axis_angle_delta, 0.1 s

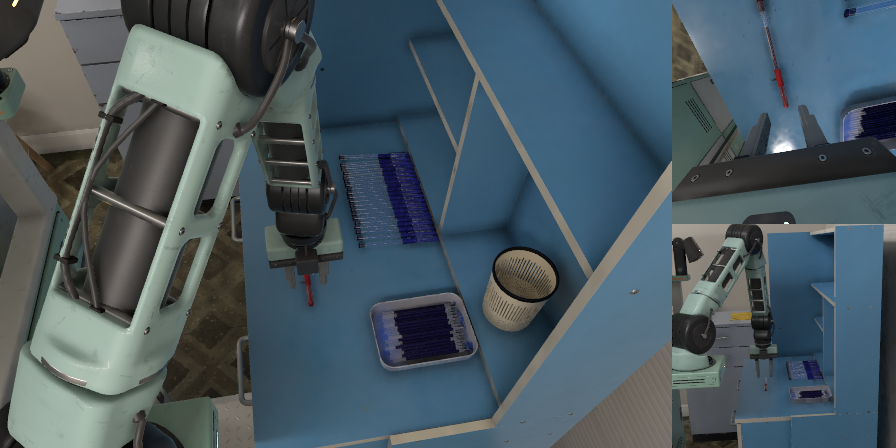R 439 202 73, 0 0 -100, 100 -1 0, 40. Camera 418 -259 795, 9 61 -78, 99 -16 -1

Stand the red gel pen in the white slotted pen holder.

position: -0.1 -0.1 -0.5
